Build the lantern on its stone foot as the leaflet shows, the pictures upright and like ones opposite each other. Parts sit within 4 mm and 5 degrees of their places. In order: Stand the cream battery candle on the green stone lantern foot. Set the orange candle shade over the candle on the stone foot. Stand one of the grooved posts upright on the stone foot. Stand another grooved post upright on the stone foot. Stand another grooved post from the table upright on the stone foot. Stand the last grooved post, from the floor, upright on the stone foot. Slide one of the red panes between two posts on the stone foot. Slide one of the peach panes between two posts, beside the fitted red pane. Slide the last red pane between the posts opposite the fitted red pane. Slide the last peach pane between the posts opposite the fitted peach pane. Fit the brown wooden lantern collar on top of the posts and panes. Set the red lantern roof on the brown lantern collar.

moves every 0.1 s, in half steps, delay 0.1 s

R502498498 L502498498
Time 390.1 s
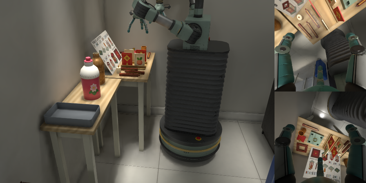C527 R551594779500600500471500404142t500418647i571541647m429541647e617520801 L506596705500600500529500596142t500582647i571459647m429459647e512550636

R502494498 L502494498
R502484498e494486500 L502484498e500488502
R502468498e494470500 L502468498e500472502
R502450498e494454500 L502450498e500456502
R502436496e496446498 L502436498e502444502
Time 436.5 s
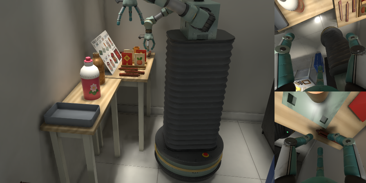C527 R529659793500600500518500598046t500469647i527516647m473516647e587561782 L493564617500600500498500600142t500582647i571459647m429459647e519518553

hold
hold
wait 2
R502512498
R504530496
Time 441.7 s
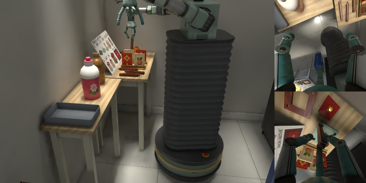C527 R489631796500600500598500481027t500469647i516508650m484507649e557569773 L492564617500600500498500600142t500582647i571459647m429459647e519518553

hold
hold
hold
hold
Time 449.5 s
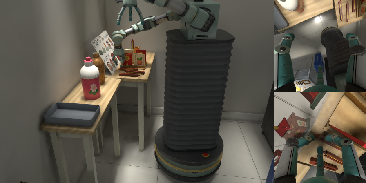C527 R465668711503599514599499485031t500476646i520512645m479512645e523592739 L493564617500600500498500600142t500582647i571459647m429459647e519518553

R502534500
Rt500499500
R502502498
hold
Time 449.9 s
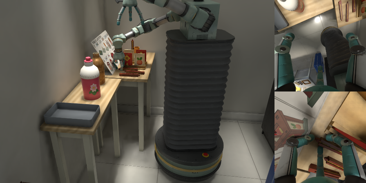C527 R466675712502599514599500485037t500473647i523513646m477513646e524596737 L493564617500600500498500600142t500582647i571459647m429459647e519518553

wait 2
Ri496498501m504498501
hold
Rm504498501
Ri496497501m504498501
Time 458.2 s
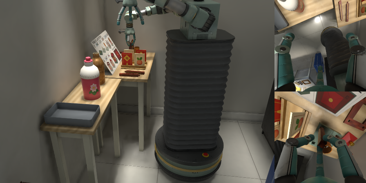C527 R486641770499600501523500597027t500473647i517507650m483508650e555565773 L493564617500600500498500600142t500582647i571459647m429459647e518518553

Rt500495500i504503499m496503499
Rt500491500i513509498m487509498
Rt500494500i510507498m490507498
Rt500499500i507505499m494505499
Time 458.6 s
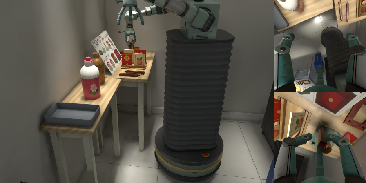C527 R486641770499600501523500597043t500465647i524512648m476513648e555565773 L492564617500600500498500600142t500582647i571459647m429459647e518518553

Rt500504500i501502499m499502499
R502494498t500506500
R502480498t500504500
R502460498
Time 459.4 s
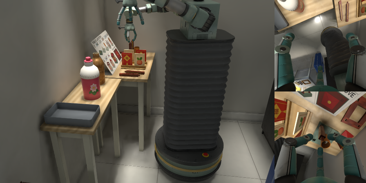C527 R486630769499600500522500598046t500469647i527516647m473516647e557562774 L493564617500600500498500600142t500582647i571459647m429459647e518518553

R497500374490432493500
R496522358488424493500
R496530354488422493500
R498534354488422493500
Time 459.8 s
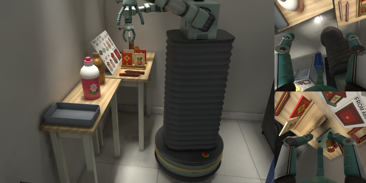C527 R485629749503600495485505599046t500469647i527516647m473516647e552561772 L492564617500600500498500600142t500582647i571459647m429459647e518518553

R498534354488422493500
R498534352486422493500
R498534352486422493500
R498536354486422493500
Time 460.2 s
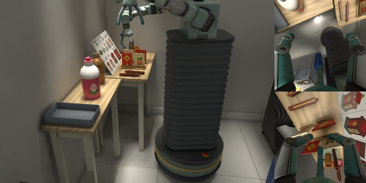C527 R484635726510599492444513582046t500469647i527516647m473516647e541564765 L493564617500600500498500600142t500582647i571459647m429459647e518518553

R498542356488420493500
R498552364488422493500
R498572390490428493500
R498588420492440494500
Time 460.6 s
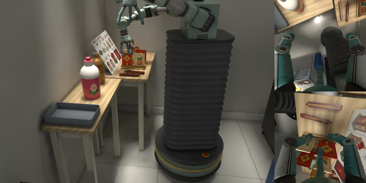C527 R484643702519598491415520548046t500469647i527516647m473516647e527568753 L492564617500600500498500600142t500582647i571459647m429459647e518518553

R500586456496456496500
R503568478498472498500
R502540494498486498500
hold
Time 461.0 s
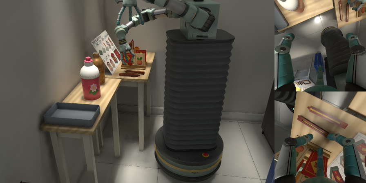C527 R484657695523597494406524525046t500469647i527516647m473516647e520575743 L492564617500600500498500600142t500582647i571459647m429459647e518518553

R502504500
hold
hold
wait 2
Rt500487501i501500500m499500500
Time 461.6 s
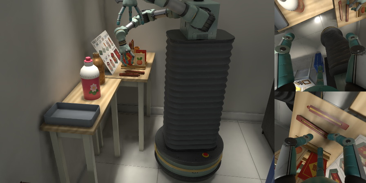C527 R484658695524597494406525524046t500469647i527516647m473516647e520577742 L492564617500600500498500600142t500582647i571459647m429459647e518518553

Rt500486502
Rt500486501
Rt500486500
Rt500486500
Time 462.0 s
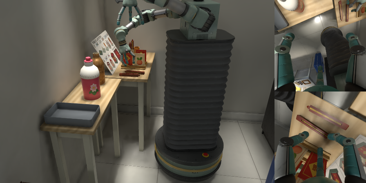C527 R484658695524597494406525524056t500455648i528516647m472516647e520577742 L493564617500600500498500600142t500582647i571459647m429459647e518518553

Rt500486499
Rt500488499
hold
Rt500496499
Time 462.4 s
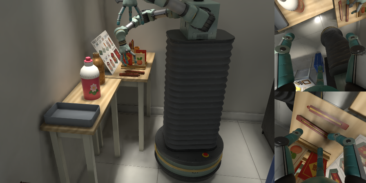C527 R484658695524597494406525524068t500438647i528516647m472516647e520577742 L492564617500600500498500600142t500582647i571459647m429459647e518518553

hold
hold
R502510498
R502524496500500502500
R502544496
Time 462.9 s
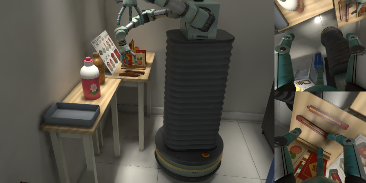C527 R484659695524597494406525524069t500436647i528516647m472516647e520577742 L493564617500600500498500600142t500582647i571459647m429459647e518518553

R502554496
R502560496
R502556498
R502548498
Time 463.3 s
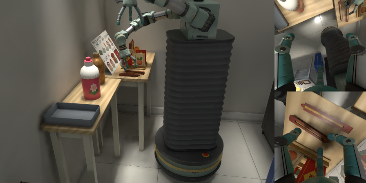C527 R483669694523597494406524524069t500436647i528516647m472516647e520583739 L492564617500600500498500600142t500582647i571459647m429459647e518518553

R502536498
R502520498
R502508500
hold
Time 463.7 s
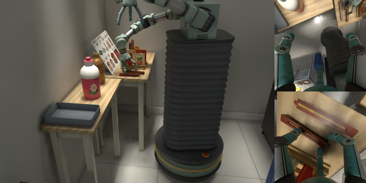C527 R483674694523597494406524524069t500436647i528516647m472516647e520586737 L492564617500600500498500600142t500582647i571459647m429459647e518518553

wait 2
Ri496498501m504498501
hold
Ri496498501m504498501
Ri496498501m504498501
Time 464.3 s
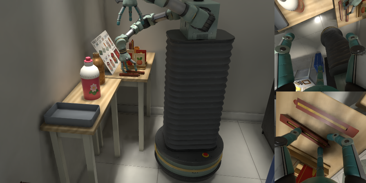C527 R483675694523597494406524524065t500436647i525514648m475514648e520586737 L492564617500600500498500600142t500582647i571459647m429459647e518518553

Ri496498501m504498501
Ri496498501m504498501
Ri496498501m504498501
Ri495497500m505497500
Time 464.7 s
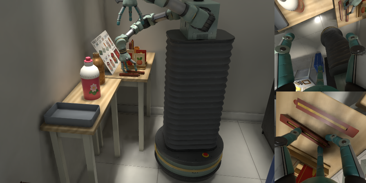C527 R483675694523597494406524524059t500436647i521512649m479512649e520586737 L492564617500600500498500600142t500582647i571459647m429459647e518518553

Ri494497499m505497499
Ri494496499m506497499
Ri494496499m506496499
Ri494496498m506497499
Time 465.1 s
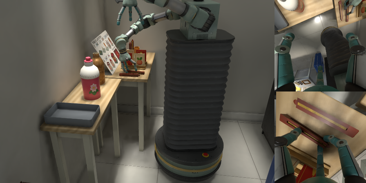C527 R483675694523597494406524524051t500436647i516508649m483509649e520586737 L492564617500600500498500600142t500582647i571459647m429459647e518518553

Ri492497497m507497498
Rm508498498
R504486498502500502500i493499498
R504468498502500506500
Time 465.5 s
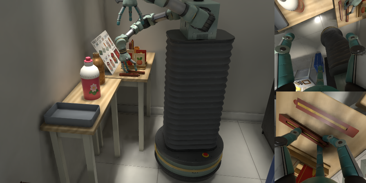C527 R483675694523597494406524524050t500436647i516507649m484507649e520586737 L493564617500600500498500600142t500582647i571459647m429459647e518518553

R504436498503500512500
R506402498505500518500
R506370496507500522500
R508350496507500524500
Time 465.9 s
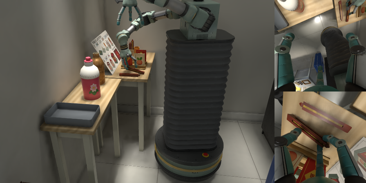C527 R484664694516599496404517524050t500436647i516507649m484507650e521581742 L492564617500600500498500600142t500582647i571459647m429459647e518518553

R508342496507504524500
R508338498507514522500
R506338498505528516500
R504336498504546508500
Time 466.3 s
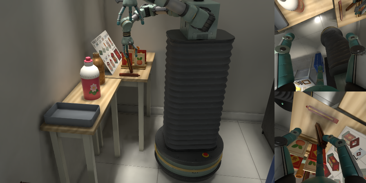C527 R484639694502600499404502528050t500436647i516507649m484507650e524566749 L493564617500600500498500600142t500582647i571459647m429459647e518518553

R506340504502564502500
R511346517500580500500
R518368537500590500500
R525398559500596500500
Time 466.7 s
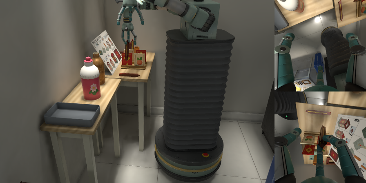C527 R485613696499600500421499561050t500436647i516507649m484507650e526553752 L492564617500600500498500600142t500582647i571459647m429459647e518518553

R532432580500598500500
R537462598500598500500
R540482608500600500500
R542492615500600500500
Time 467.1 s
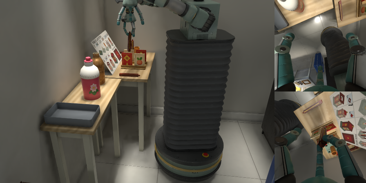C527 R489602709499600500465500594050t500436647i516507649m484507650e535548760 L493564617500600500498500600142t500582647i571459647m429459647e518518553

R542496615500600498500
R542498617500600500500
R544498615500600500500
R544498617500600500500
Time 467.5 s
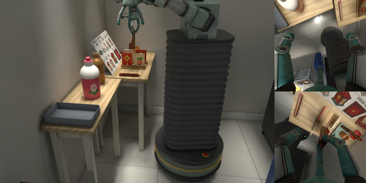C527 R496602729499600500522500598050t500436647i516507649m484507650e550551770 L493564617500600500498500600142t500582647i571459647m429459647e518518553

R544498617500600500500
R542498617500600500500
R542504613502600500500
R540516606502598500500
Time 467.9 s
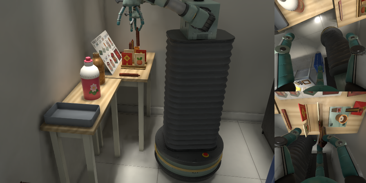C527 R503602748499600499571501570050t500436647i516507649m484507650e565554777 L493564617500600500498500600142t500582647i571459647m429459647e518518553

R537540594500598498500
R530572580500598500500
R521600557500592500500
R514620535502582500500
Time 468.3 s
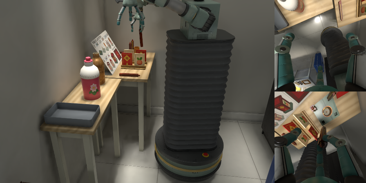C527 R508610764500600500598501521050t500436647i516507649m484507650e576557780 L493564617500600500498500600142t500582647i571459647m429459647e518518553

R509618515502564500500
R504596504500548500500
R502564498500530502500
R502532498
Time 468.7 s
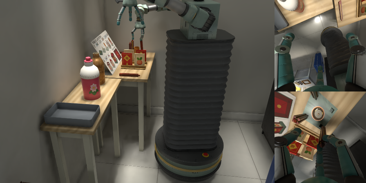C527 R509629767500600500599500485050t500436647i516507649m484507650e578560780 L492564617500600500498500600142t500582647i571459647m429459647e518518553

hold
hold
hold
hold
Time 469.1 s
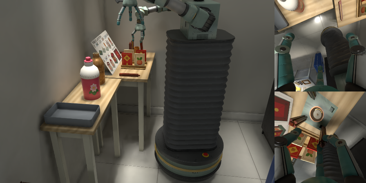C527 R509632767499600500598501481050t500436647i516507649m484507650e578561780 L493564617500600500498500600142t500582647i571459647m429459647e518518553

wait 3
R500496498
R496498498498502500500
R490500499
R488500499498502500500
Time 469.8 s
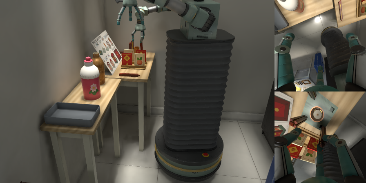C527 R509632767499600500598501481050t500436647i516507649m484507650e578561780 L493564617500600500498500600142t500582647i571459647m429459647e518518553

R488500501498502500500
R492504500
R496506500
R498510498
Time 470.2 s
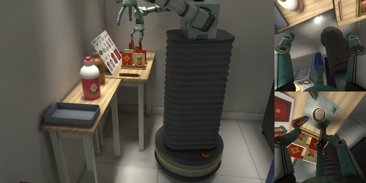C527 R506633768500600499598500479050t500436647i516507649m484507650e576561780 L492564617500600500498500600142t500582647i571459647m429459647e518518553

R502510498
R506508496
R508506496
R512504497
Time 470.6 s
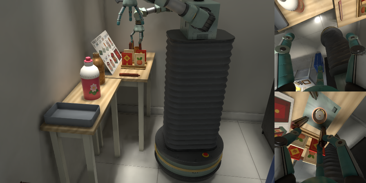C527 R506635768500600498598500479050t500436647i516507649m484507650e575562780 L493564617500600500498500600142t500582647i571459647m429459647e518518553

R514504495
R514504495
R512504497
R508506498
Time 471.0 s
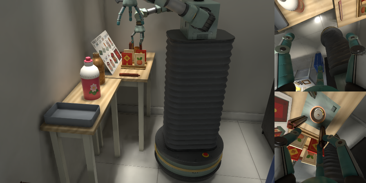C527 R508636767500600498598500479050t500436647i516507649m484507650e577562780 L493564617500600500498500600142t500582647i571459647m429459647e518518553

R506508498
R504510498
R502510498
R502510498
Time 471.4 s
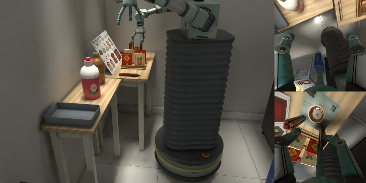C527 R509638767500600498598500479050t500436647i516507649m484507650e577562780 L492564617500600500498500600142t500582647i571459647m429459647e518518553

R502510498
hold
hold
hold
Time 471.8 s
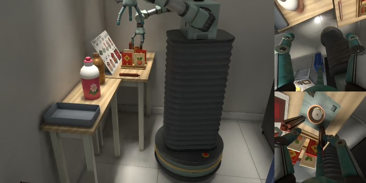C527 R509640767500600498598500479050t500436647i516507649m484507650e576562780 L493564617500600500498500600142t500582647i571459647m429459647e518518553

R502498496t500510500i493498497m507498497
R502496498t500518500
R502480498t500517500
R502458498500498500500t500512500
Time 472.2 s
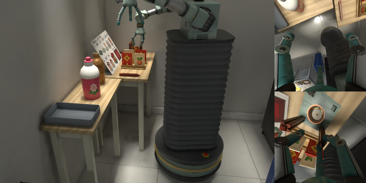C527 R509640767500600498598500479041t500448647i516506649m484506649e576562780 L493564617500600500498500600142t500582647i571459647m429459647e518518553

R500424496500488500500t500512500i494499498
R501402488500474500500t500512500
R498418462500450500500t500512500
R498454434500428500500t500508500i512511498m488510497
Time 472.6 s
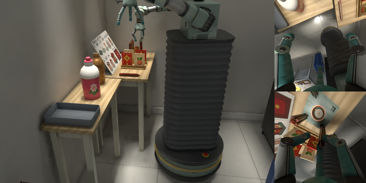C527 R508627765500600498600500492030t500465647i516506649m484506649e578560780 L493564617500600500498500600142t500582647i571459647m429459647e518518553

R495492408500410498500i514513497m485513497
R494510395500404498500i515513496m484513496
R494520391500402500500i506504499m493505499e441504487
R494522390500404500500i500499500m500499500
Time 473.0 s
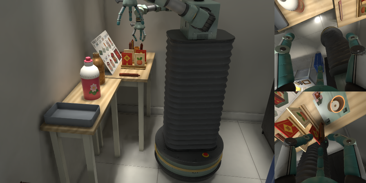C527 R507627752501600499593499536049t500469647i529518646m471518646e573561779 L492564617500600500498500600142t500582647i571459647m429459647e518518553

R496520390500404500500m503497501
R496520388500404500500i498498501
R496522390500404500500
R494522390500404500500
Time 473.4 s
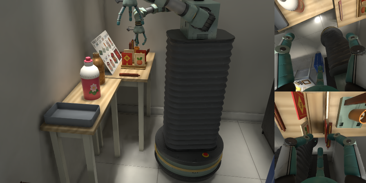C527 R506631734502600500560499580046t500469647i527516646m473516646e563561777 L493564617500600500498500600142t500582647i571459647m429459647e518518553

R494522390498404500500e416508461
R494522390498404500500e412502455
R494520390498404502500e411506447
R494520390498404502500e411504443
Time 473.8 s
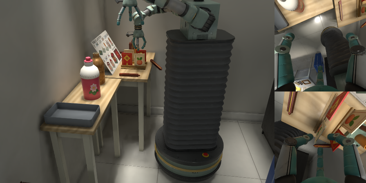C527 R505635716502600500509500600046t500469647i527516647m473515646e550563771 L492564617500600500498500600142t500582647i571459647m429459647e518518553

R494520390498404502500e410508433
R494522390498404500500e412508431
R496522390500404500500
R496524390500404500500
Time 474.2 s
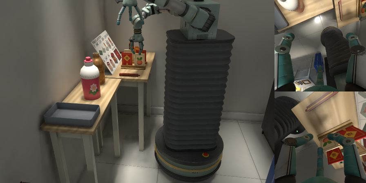C527 R503639698501600500456500590046t500469647i527516647m473515646e535564761 L493564617500600500498500600142t500582647i571459647m429459647e519518553

R496528394500402502500
R496536400498404502500
R497560418498408500500
R497580440498416500500
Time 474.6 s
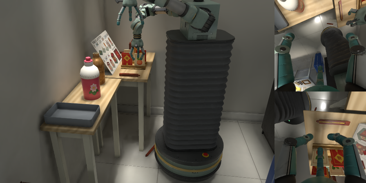C527 R502645681500600501415500553046t500469647i527516647m473515646e522565747 L492564617500600500498500600142t500582647i571459647m429459647e519518553

R500582466498434500500
R501568484498454502500
R502542496500474502500
R502520498
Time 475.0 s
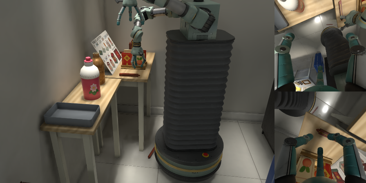C527 R502657675500600500402500519046t500469647i527516647m473515646e516571739 L492564617500600500498500600142t500582647i571459647m429459647e519518553

R504506500500496500500
hold
hold
hold
hold
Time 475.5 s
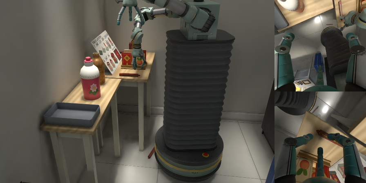C527 R502659675500600500401500515046t500469647i527516647m473515646e516572738 L493564617500600500498500600142t500582647i571459647m429459647e519518553

R502512500
R502530500
R502558500
R502576500
R502574500
